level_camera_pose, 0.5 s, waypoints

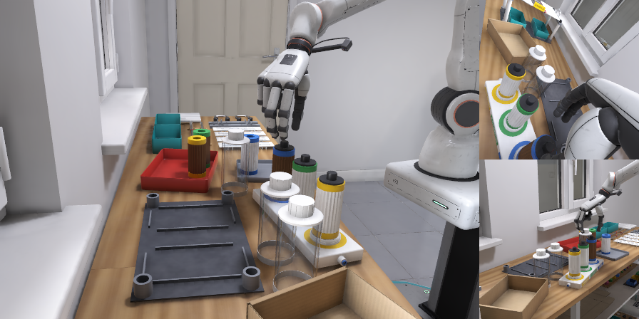R 130 254 973, 0 100 -1, -52 -1 -85, 73, tips 21 19 177, 33 114 178, 9 114 178, -14 57 94, -30 55 84. Base. Camera 484, 1 33 94, 100 -3 0
R533563493500600499448499415073t500500500i500500500m500500500r500500500l500500500 B500500500

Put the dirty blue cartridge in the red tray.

R531568497500600499448500415074
